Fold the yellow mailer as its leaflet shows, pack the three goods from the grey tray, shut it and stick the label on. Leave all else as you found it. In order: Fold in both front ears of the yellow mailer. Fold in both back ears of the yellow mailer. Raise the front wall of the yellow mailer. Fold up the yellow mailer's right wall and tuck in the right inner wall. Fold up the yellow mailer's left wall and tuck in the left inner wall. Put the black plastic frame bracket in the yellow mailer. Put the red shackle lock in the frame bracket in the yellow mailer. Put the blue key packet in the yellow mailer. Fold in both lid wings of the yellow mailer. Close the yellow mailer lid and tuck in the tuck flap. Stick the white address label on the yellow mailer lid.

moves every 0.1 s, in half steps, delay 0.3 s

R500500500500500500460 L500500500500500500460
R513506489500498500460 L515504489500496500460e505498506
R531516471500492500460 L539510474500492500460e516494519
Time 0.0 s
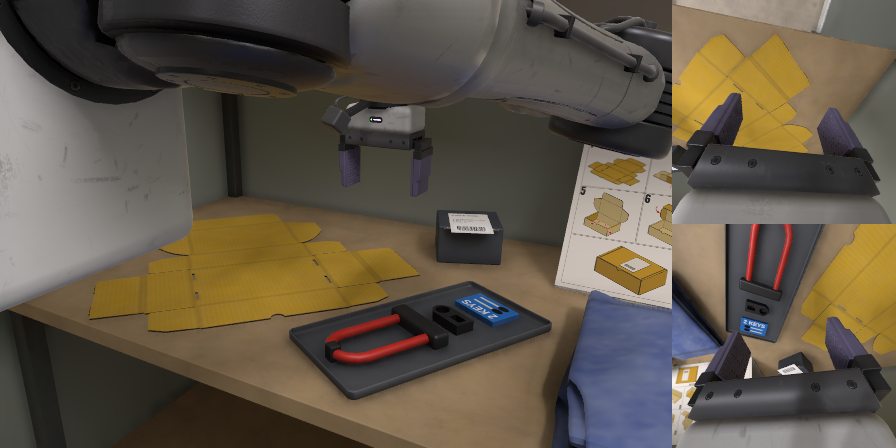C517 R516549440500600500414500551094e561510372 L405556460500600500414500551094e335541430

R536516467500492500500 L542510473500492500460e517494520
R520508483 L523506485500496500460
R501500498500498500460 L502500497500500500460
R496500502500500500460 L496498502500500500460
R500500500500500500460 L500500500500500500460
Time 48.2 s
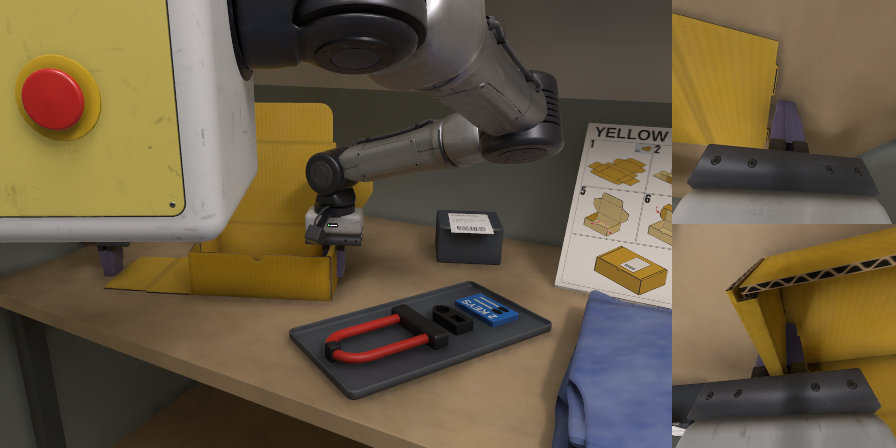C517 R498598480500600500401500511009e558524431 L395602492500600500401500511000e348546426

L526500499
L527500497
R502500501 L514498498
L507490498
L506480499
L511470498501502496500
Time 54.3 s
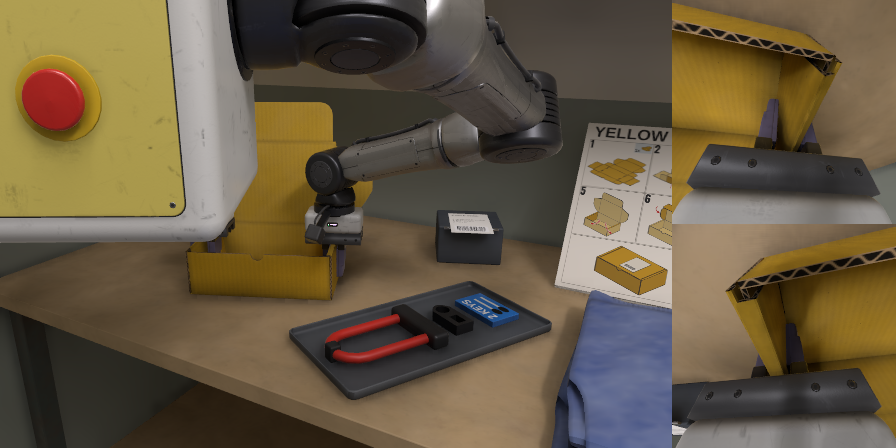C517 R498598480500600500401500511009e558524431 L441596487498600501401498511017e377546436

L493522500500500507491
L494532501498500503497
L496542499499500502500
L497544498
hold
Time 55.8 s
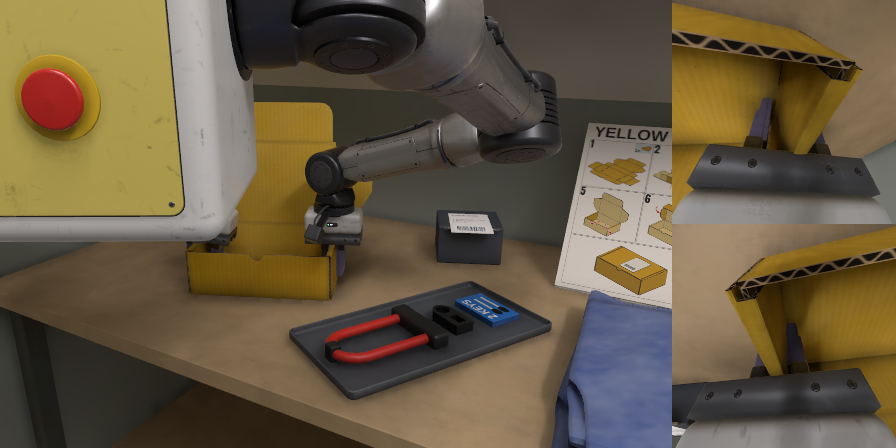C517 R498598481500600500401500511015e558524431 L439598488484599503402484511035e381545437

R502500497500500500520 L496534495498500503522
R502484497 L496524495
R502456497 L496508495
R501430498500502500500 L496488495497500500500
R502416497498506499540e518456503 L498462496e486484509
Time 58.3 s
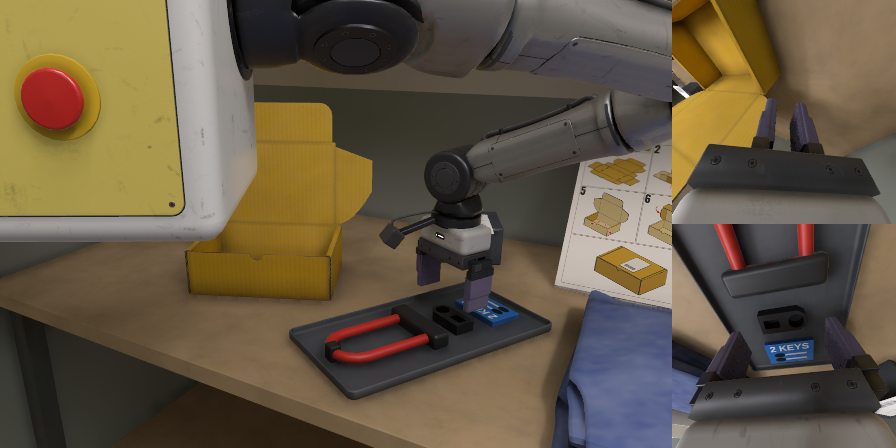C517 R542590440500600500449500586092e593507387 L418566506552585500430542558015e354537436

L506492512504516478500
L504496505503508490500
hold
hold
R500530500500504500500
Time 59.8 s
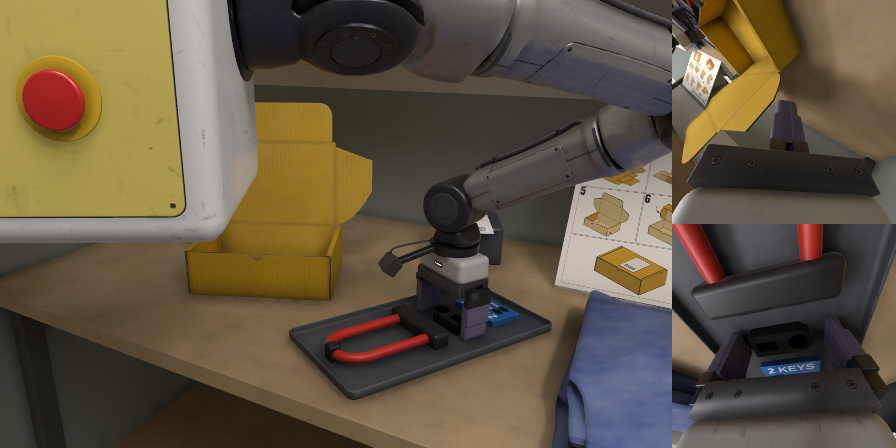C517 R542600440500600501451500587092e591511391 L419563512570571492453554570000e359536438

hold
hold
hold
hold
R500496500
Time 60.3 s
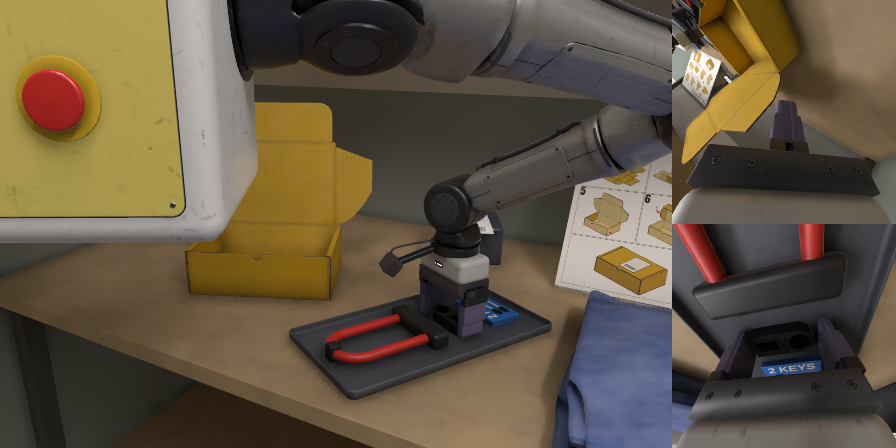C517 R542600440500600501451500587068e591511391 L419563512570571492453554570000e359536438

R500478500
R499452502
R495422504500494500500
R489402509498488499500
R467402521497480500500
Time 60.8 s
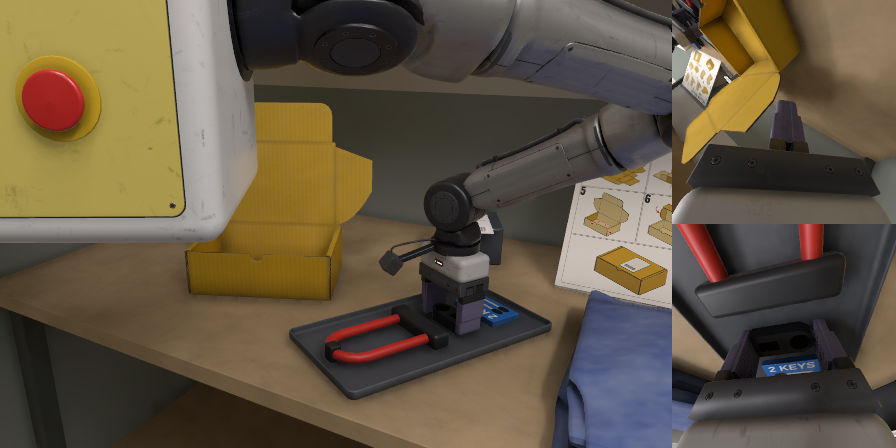C517 R542599440500600501451500587067e591510390 L419563512570571492453554570000e359536438

R444418536499472502500
R420446548500468500500
R408474554500468500500
R403494558500470500500e450526599
R402504560500470500500
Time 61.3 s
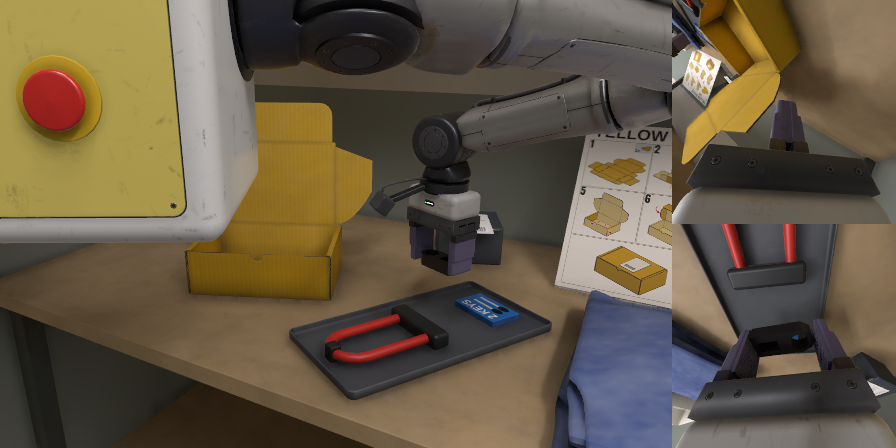C517 R536577444500600500440500580067e592505391 L419563512570571492453554570000e359536438

R402508560500470500500
R402508560500470500500
R402506560502468501500
R402506560502468501500
R403506558502470501500e416510575
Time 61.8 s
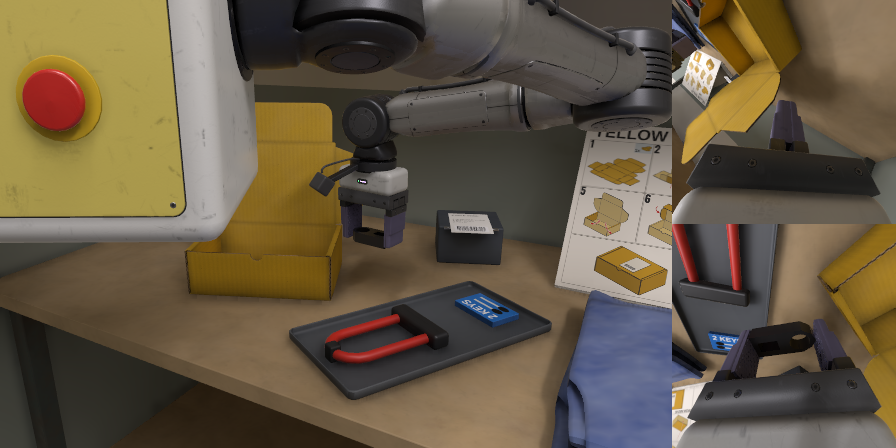C517 R511574459500600499420501560067e578512415 L419563512570571492453554570000e359536438

R403508558500470500500
R403508558500470500500
R404506556502470501500
R417504549502470501500
R437504538502470501500
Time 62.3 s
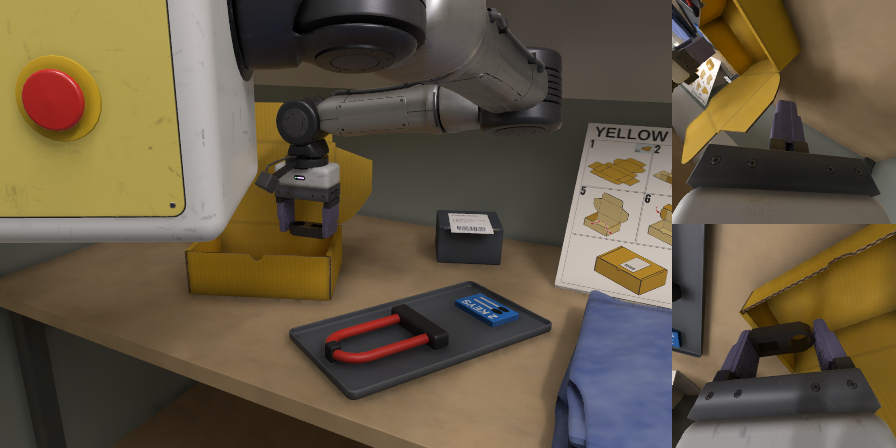C517 R485576474500600500407500536067e556517436 L419563512570571492453554570000e359536438

R466502522
R490500507500494500500
hold
hold
R497538500
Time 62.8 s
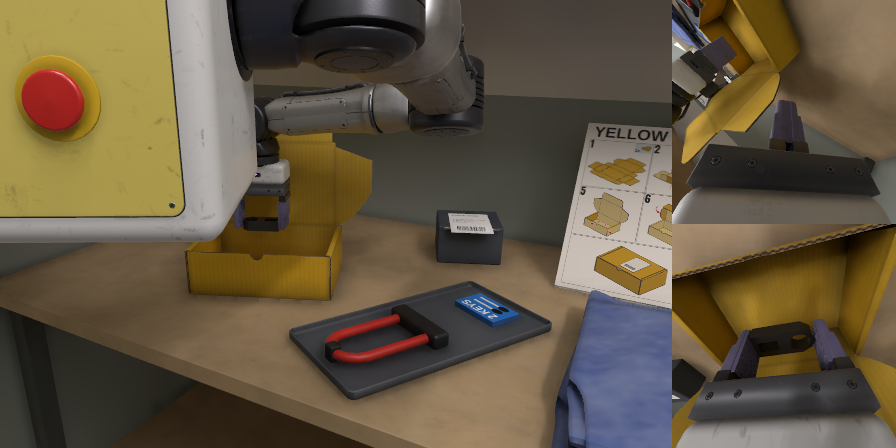C517 R466577485500600500401500512067e537518445 L419563512570571492453554570000e359536438

R496578502e481532496
R496598499
R496590499503500500500
R498570499
R498546499500498500515
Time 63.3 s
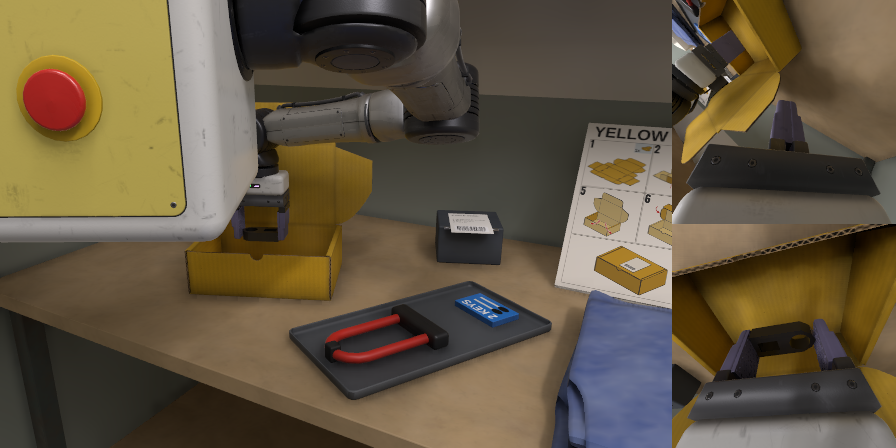C517 R466585485500600499401500512067e535522445 L419563512570571492453554570000e359536438

R500520500
hold
hold
hold
hold
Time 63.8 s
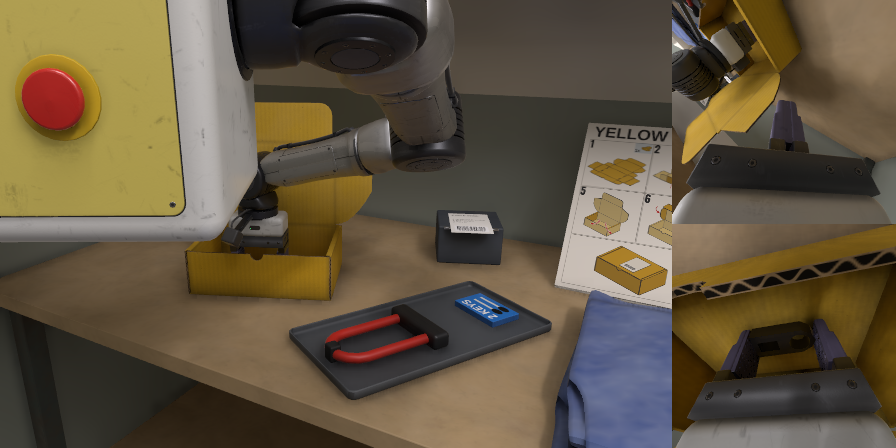C517 R465601485500600499401500511067e530529443 L419563512570571492453554570000e359536438

R499498502
R499486502
R500470500
R502456501
R501452498
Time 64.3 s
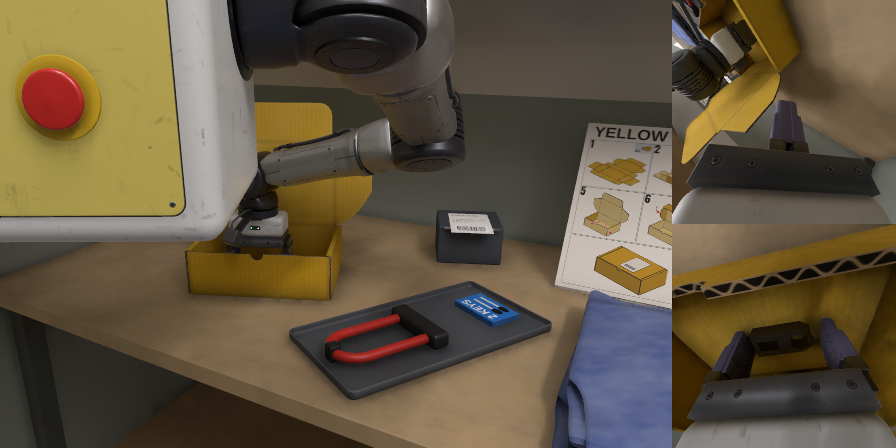C517 R465600485500600500401500511082e530529443 L419563512570571492453554570000e359536438

R500450500e514468508
R500448500
R500446500
R504448495500498500500
R508452489500484500500
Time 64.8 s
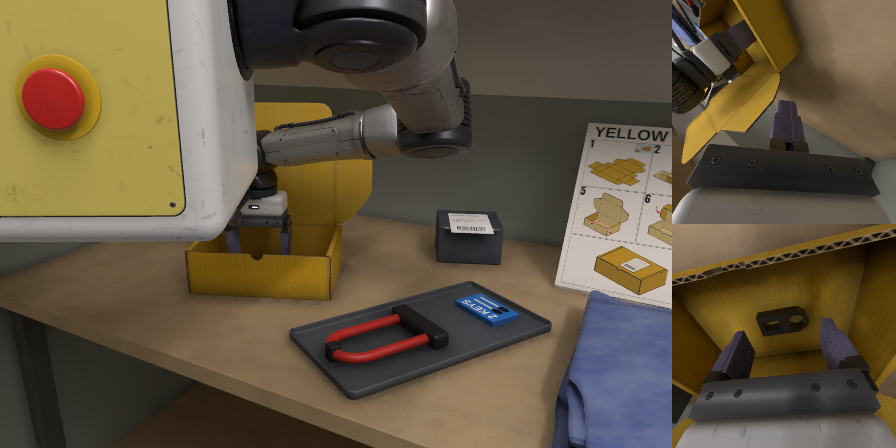C517 R465588485500600500401500511082e534522445 L419563512570571492453554570000e359536438

R516458482500470500500
R522470474500462500500
R529480467500460500512
R534492460498458499500
R534498460498460499500
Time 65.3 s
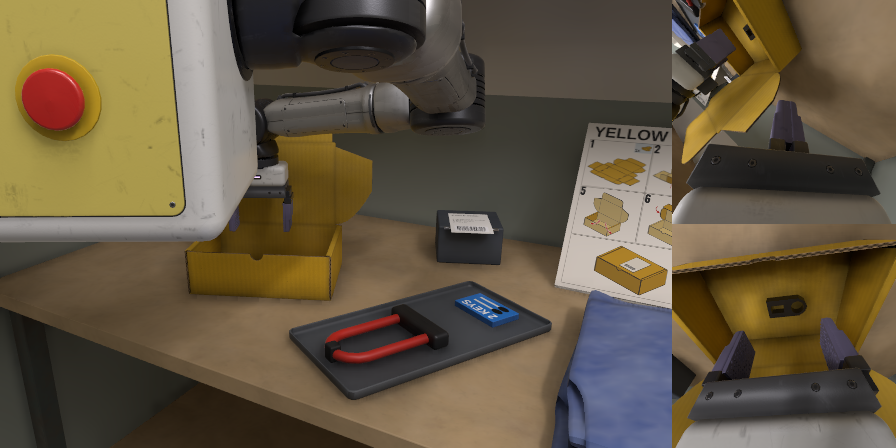C517 R467576482500600500400500497082e540516444 L419563512570571492453554570000e359536438

R534502460500460500500
R534504460500460500500e540490480
R534504460500460500500e540486480
R531502461500460500500
R532502459500460500500
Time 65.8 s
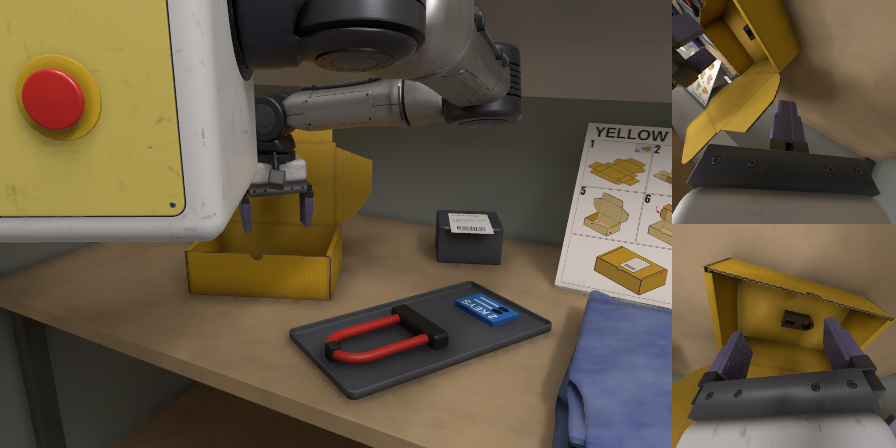C517 R475574473500600500407500464093e549515441 L419563512570571492453554570000e359536438

R534504460498460499500
R534504460498462499500
R534502460500462500500
R532502459500460500500
R534504460500460500500
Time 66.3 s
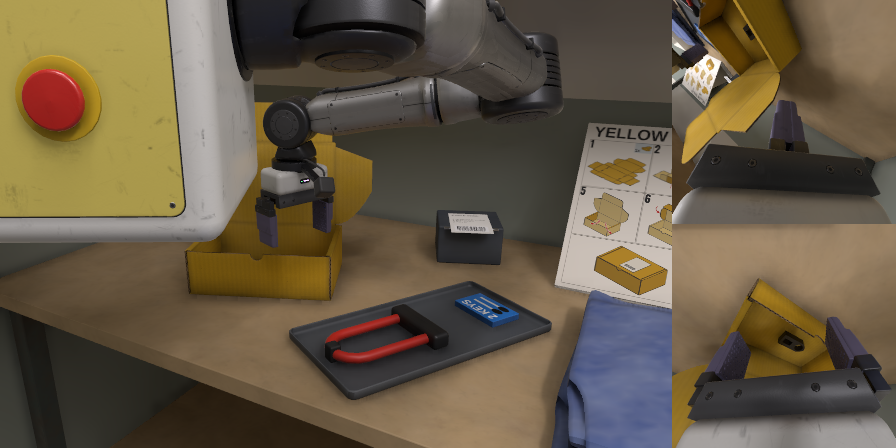C517 R484575463500600500426500433094e559512435 L419563512570571492453554570000e359536438

R534504460498460499500
R534502460498460499500
R534502460500460500500
R532504459500460500500e532484469
R532504459500460500500
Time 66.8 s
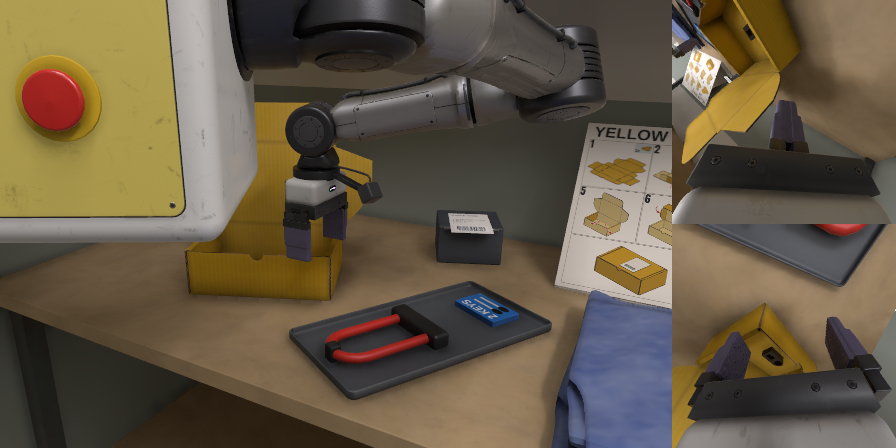C517 R493576453500600500455500411094e568510427 L419563512570571492453554570000e359536438

R534504460500460500500
R534506460500462500500
R533510462498462499500
R530516462498460499500
R530520465500460500500
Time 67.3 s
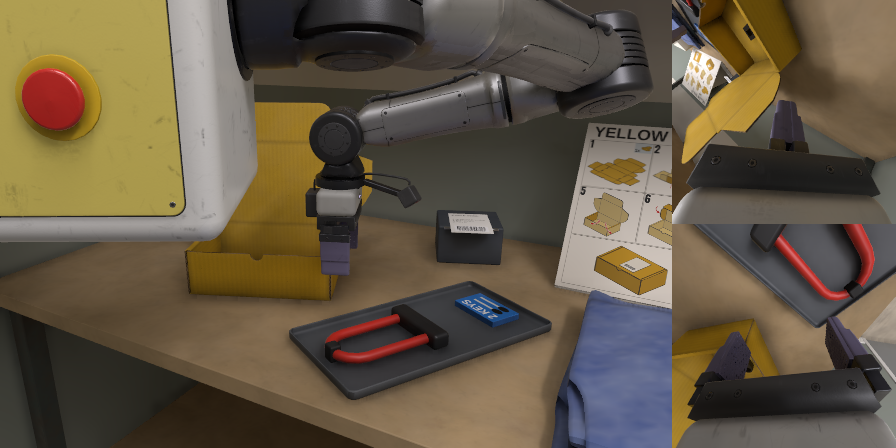C517 R502577442500600501490501400094e577507419 L419563512570571492453554570000e359536438

R529526464500460500500
R528530466500460500500
R525534469500460500500
R524534473500464500500
R519532477500478500500
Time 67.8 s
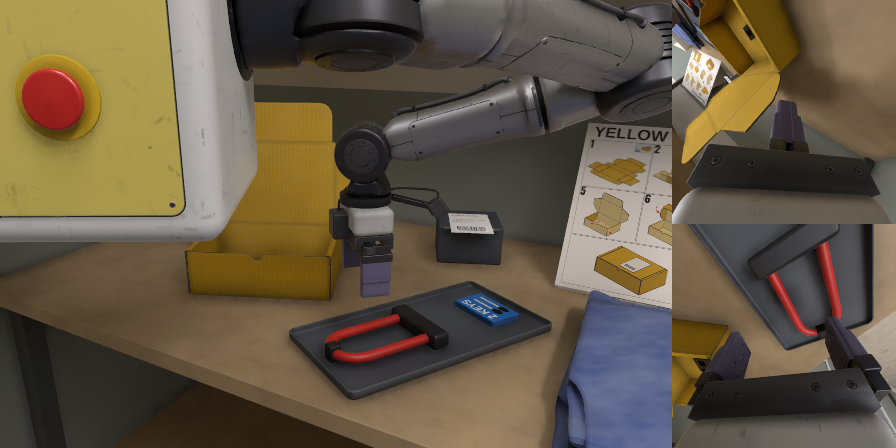C517 R510581433500600500526500403094e583506409 L419563512570571492453554570000e359536438

R516524482
R509512491500498500500
R502504497
hold
hold
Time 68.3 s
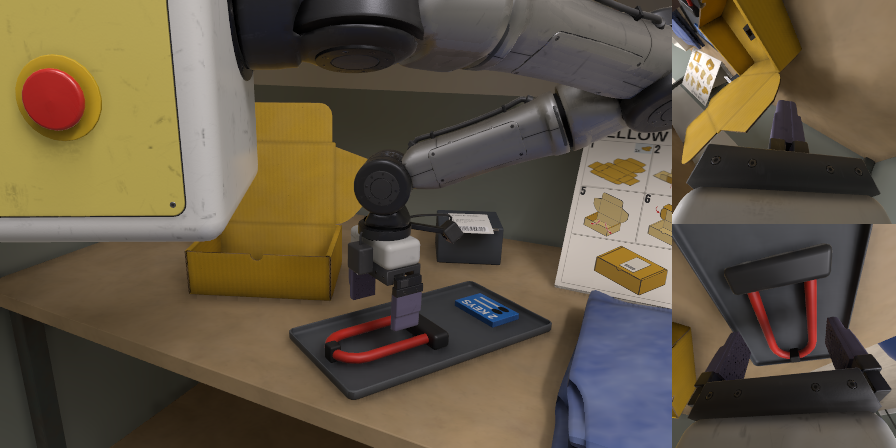C517 R516589426500600500549500413094e586508403 L419563512570571492453554570000e359536438

R503528500
R504554498500498500500e488520513
R501556498
R500538500
R500520500
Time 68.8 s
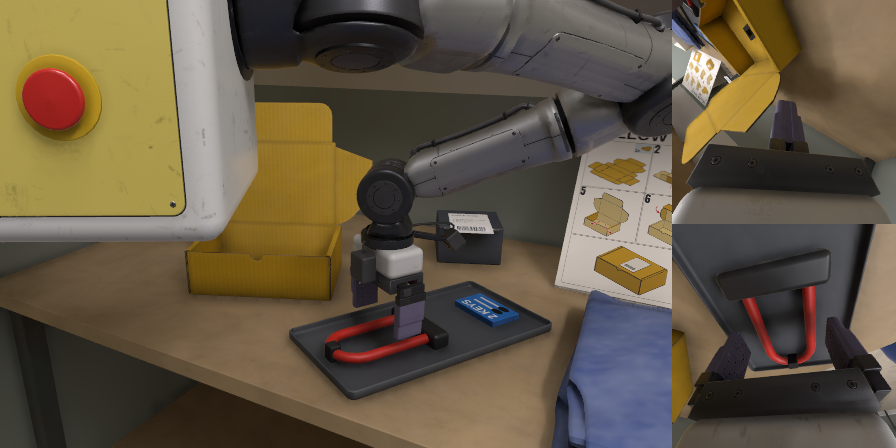C517 R517595425500600500550500413094e585510404 L419563512570571492453554570000e359536438

hold
R500500500
R500500500500500500476
hold
R500500500
hold
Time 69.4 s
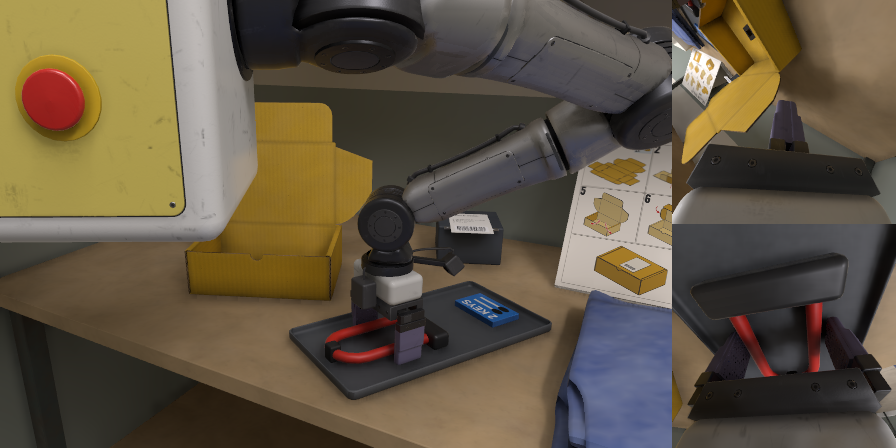C517 R517601425500600500550500414094e584512405 L419563512570571492453554570000e359536438

hold
hold
hold
hold
R500496500
R500476500
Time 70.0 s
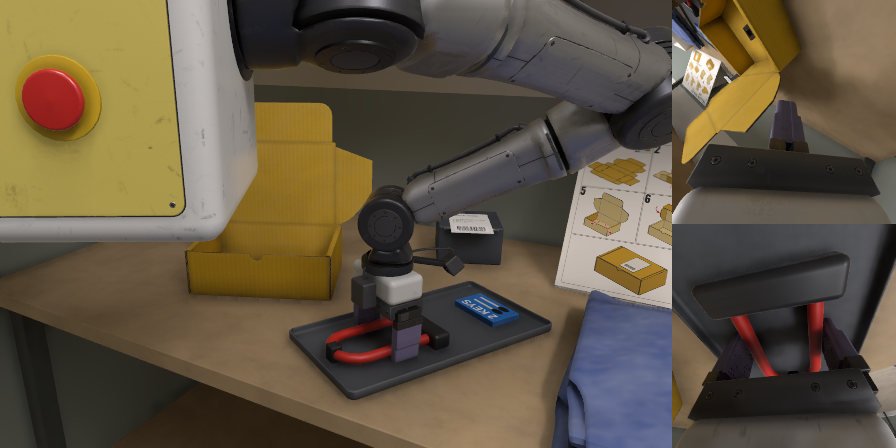C517 R517601425500600500550500414082e584512405 L419563512570571492453554570000e359536438

R499450502
R498420506500506500500
R493400512500512500500
R480398530500518500500
R463414550498520499500e483470544
R447444573500522500500e461484573
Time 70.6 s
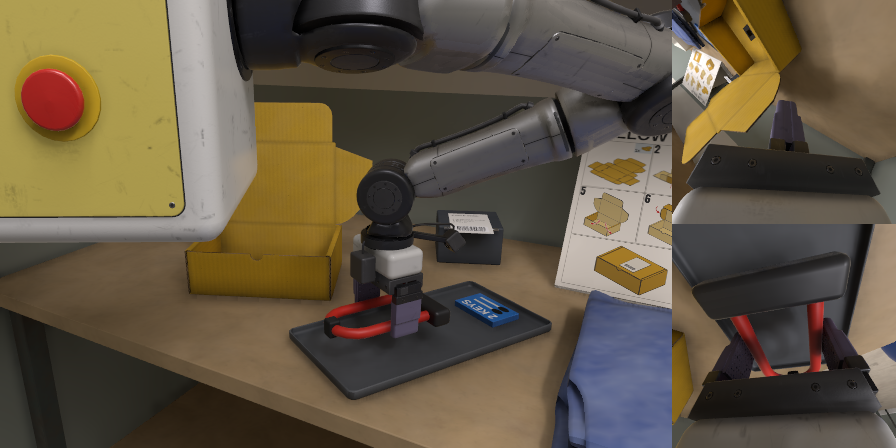C517 R516589426500600500548500412082e586509404 L419563512570571492453554570000e359536438

R439470587501522498500e447498585
R435490589500522500500e437508586
R434500590500524500500e433510582
R434506590502524501500e430512575
R434506590503522500500e430512568
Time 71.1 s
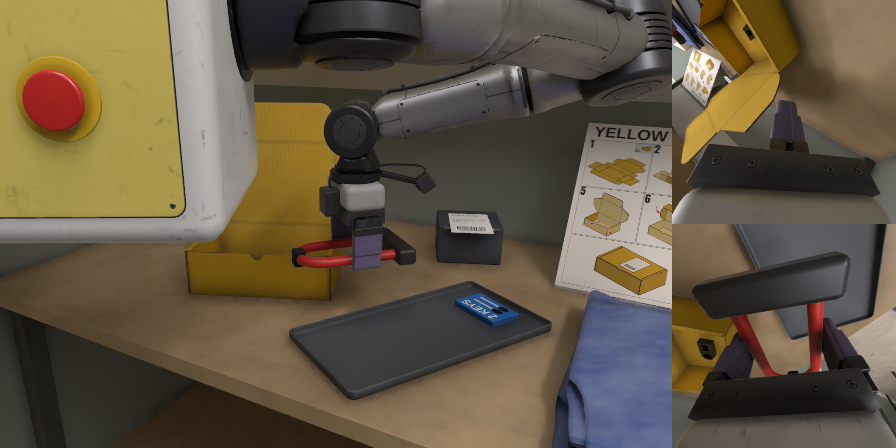C517 R504574442500600500530500405082e580503415 L419563512570571492453554570000e359536438

R435504589503522500500e427512563
R436504592500522500500e426512557
R436506592500522500500e421512554
R438506588501522498500e420512548
R445504576503524500500e430510538
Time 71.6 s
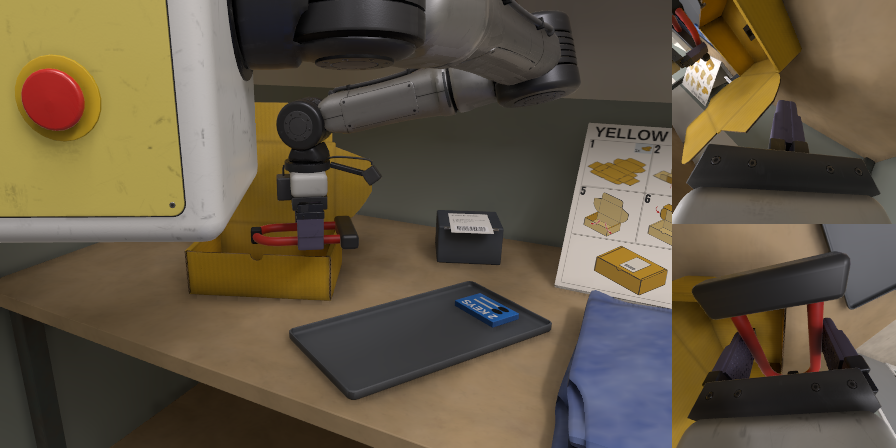C517 R485576467500600499507499400082e557507437 L419563512570571492453554570000e359536438

R458502558502522501500e446508527
R478500533502514501500e469502515
hold
R503498502501500498500
hold
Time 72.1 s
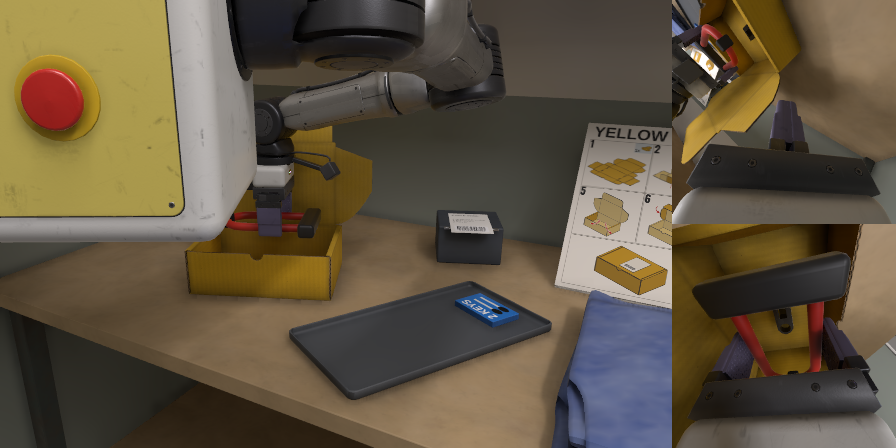C517 R472577483500600499489499401082e542509445 L419563512570571492453554570000e359536438

R500504500
R500536500
R503572500
R504590498
R503588500
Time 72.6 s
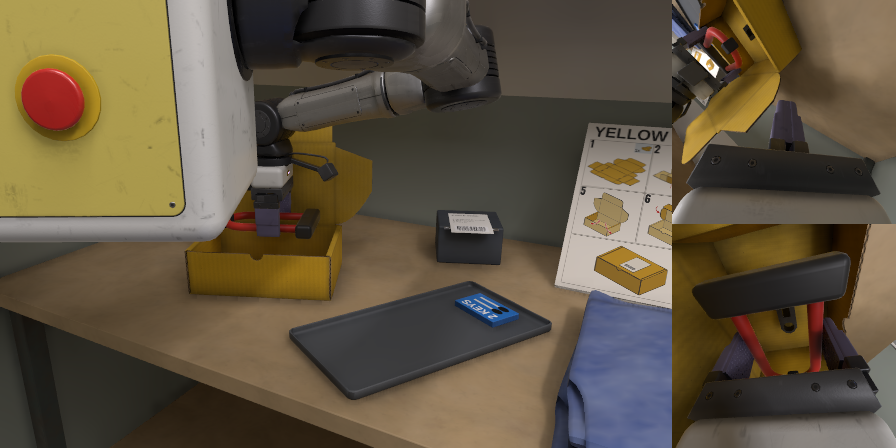C517 R472580484500600500489500401082e540511446 L419563512570571492453554570000e359536438

R502566501500502500500
R502544501500502500512
R502520501
hold
hold
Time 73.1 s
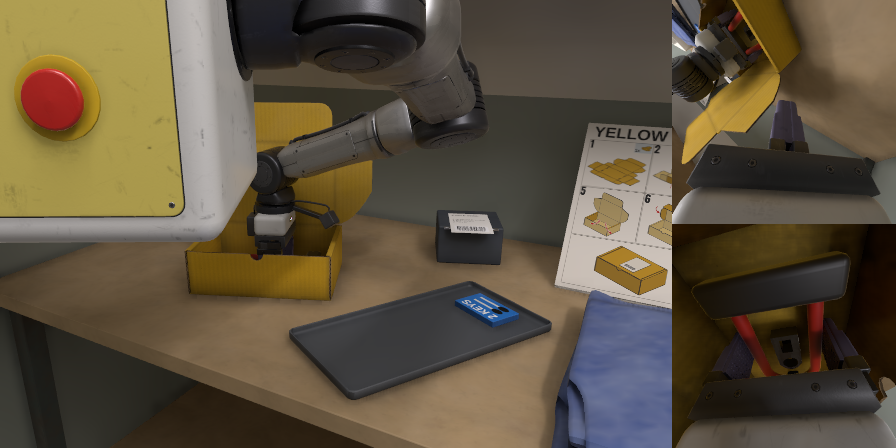C517 R473600484500600500488500401082e536522444 L419563512570571492453554570000e359536438

hold
hold
R500496500e499490504
R500470500
R499436502
R502410501
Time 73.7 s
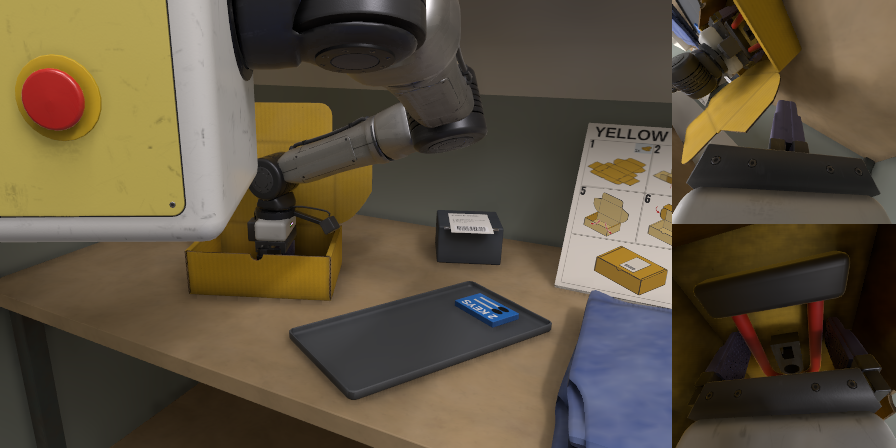C517 R473601484500600500488500401094e536522444 L419563512570571492453554570000e359536438

R508400499500502500500
R531408488500510500500
R558428475500520500472e567454477
R583462464498526499500
R595490458498530499500
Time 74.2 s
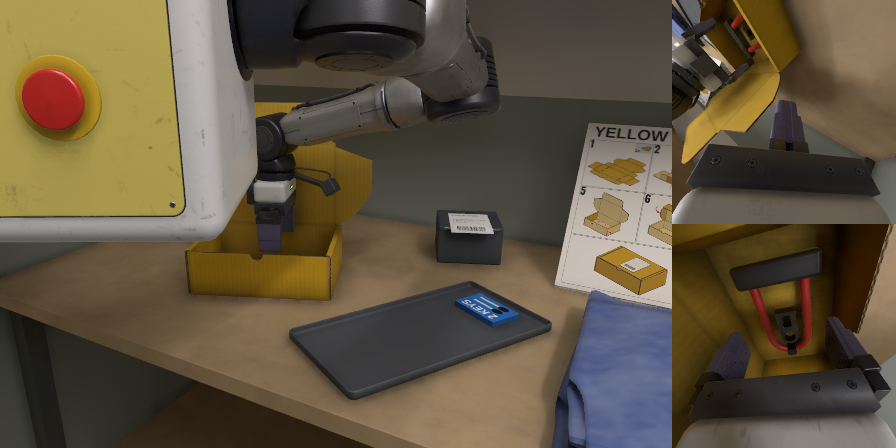C517 R474581484500600500487500401094e541513445 L419563512570571492453554570000e359536438

R602506456498530499500
R602506456500530500500
R603506457500530500500
R603506457500532500500e574484425
R601504457500532500500
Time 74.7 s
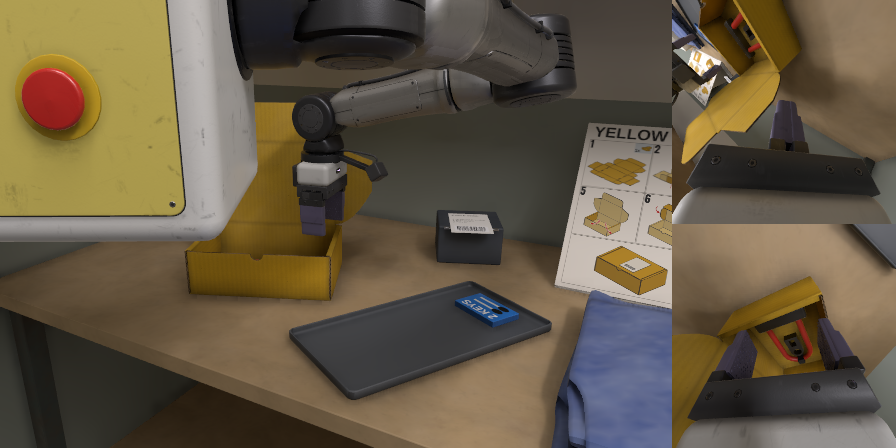C517 R496575474500600500463500407072e561507435 L419563512570571492453554570000e359536438

R600504459500530500500
R601506457498530499500
R602506456498530499500
R601510457500530500500
R600518459500530500500
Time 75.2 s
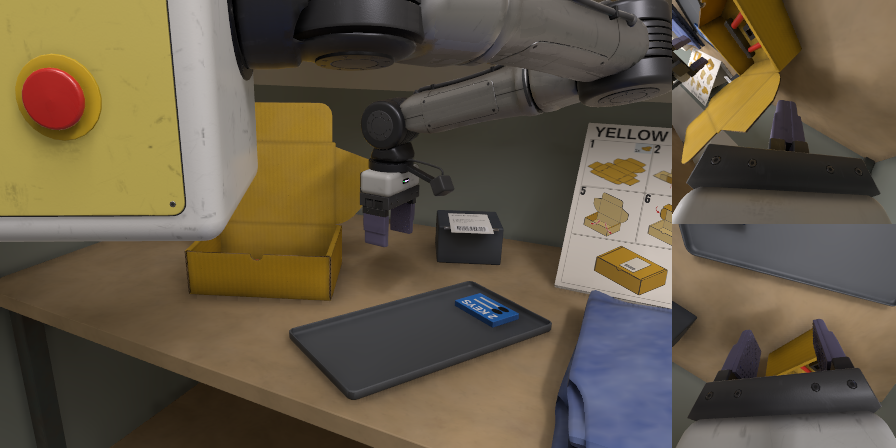C517 R526576462500600500437501423066e583503410 L419563512570571492453554570000e359536438

R593536461500530500500
R583552464500530500500
R566556471500524500500
R547546480500516500500
R524526491500508500500
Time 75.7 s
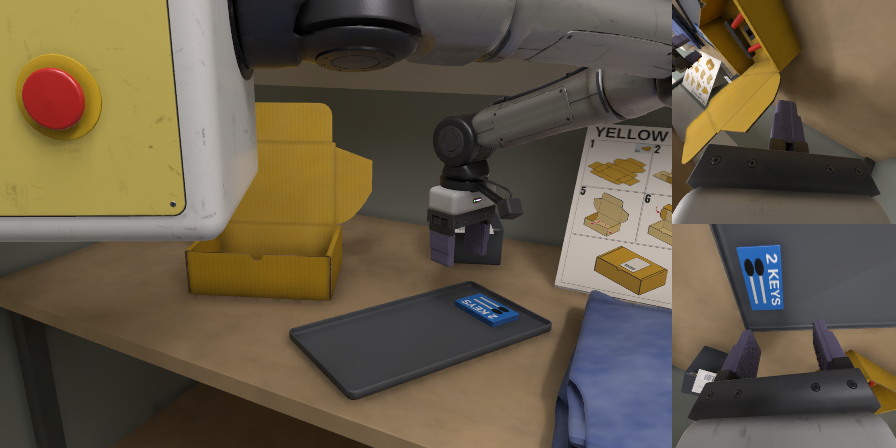C517 R549582453500600500419500441066e591501394 L419563512570571492453554570000e359536438

R510510497
hold
R500500500
R500504500
R500528497
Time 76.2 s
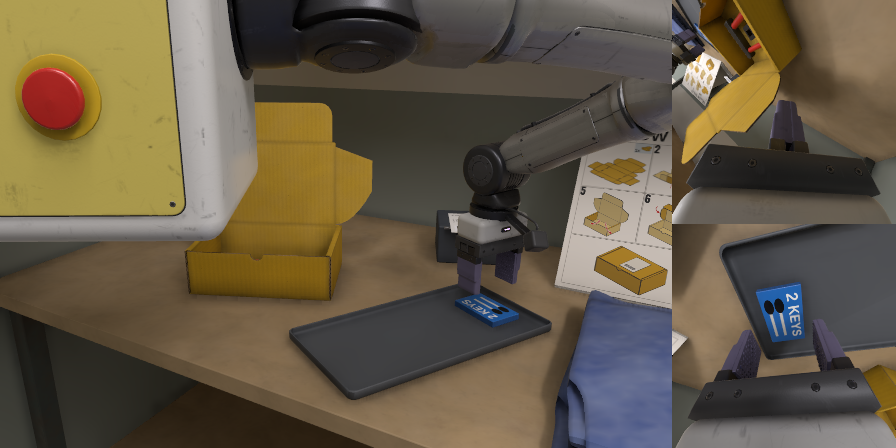C517 R558590450500600500414500449066e593502389 L419563512570571492453554570000e359536438

R498552493500502500500e492512521
R498554493e491514523
R498538499e493512517
R502522501e496510505
R500508500
hold
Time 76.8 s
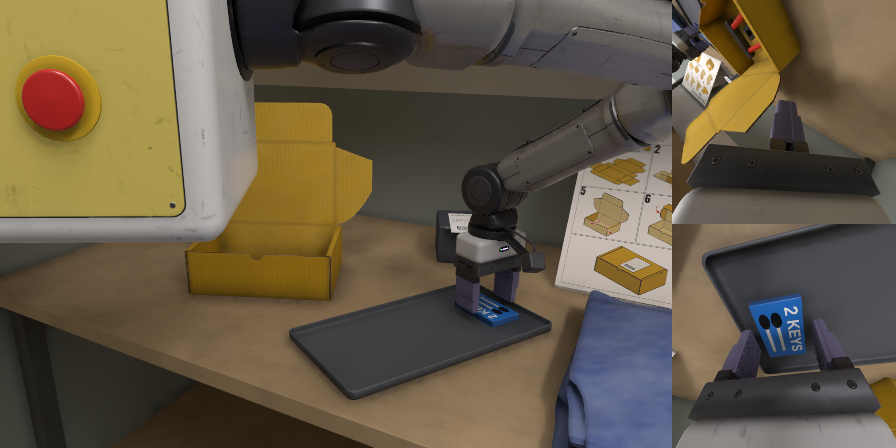C517 R557599449500600500413500450066e591505392 L419563512570571492453554570000e359536438

R500500500500500500476
hold
hold
hold
hold
hold
